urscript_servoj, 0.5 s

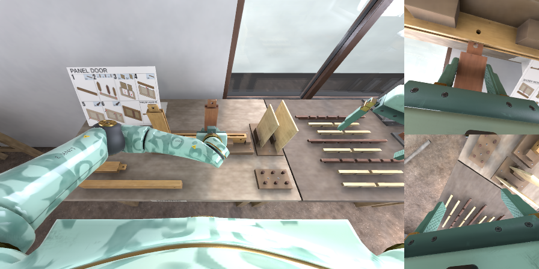R joints 133 94 -112 128 -130 131 -148, 307 -420 327, 0 0 -100, 71 71 0, 110. L joints 66 7 -102 98 40 -110 138, 481 -34 128, 82 0 -57, 0 100 0, 50. Torso joints 386. Base. Head 0 55. Camera 122 0 612, 57 0 -82, 0 -100 0
servoj([2.3202, 1.6403, -1.9510, 2.2257, -2.2732, 2.2934, -2.5818]) # right
rq_move(0) # right
servoj([1.1499, 0.1135, -1.7762, 1.7156, 0.7036, -1.9273, 2.4036]) # left
rq_move(140) # left
set_torso([0.386])
set_base([0.000, 0.000, 0.0000])
set_head([0.0013, 0.9608])

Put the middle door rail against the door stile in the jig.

servoj([1.1373, 0.0968, -1.8320, 1.6520, 0.6559, -1.8596, 2.4220]) # left
rq_move(163) # left
